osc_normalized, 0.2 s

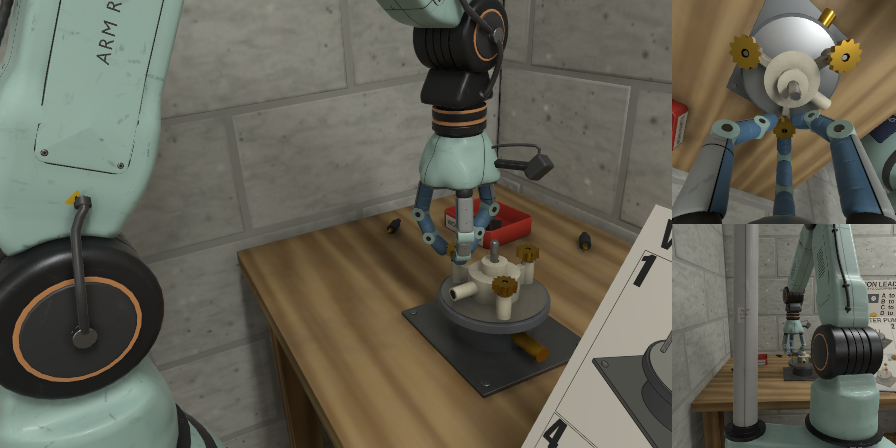R 363 159 108, 0 0 -100, -97 -26 0, 19, tips 0 -17 146, 15 9 146, -15 9 146. Base. Camera 119 -375 421, 16 89 -42, 97 -21 -9

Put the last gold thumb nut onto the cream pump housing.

[-0.006, 0.005, 0.006, -0.049, -0.050, -0.480, 0.94, 0.000, 0.000, 0.000, 0.000, 0.000, 0.000, 0.000, 0.000, 0.000, 0.000, 0.000, 0.000]
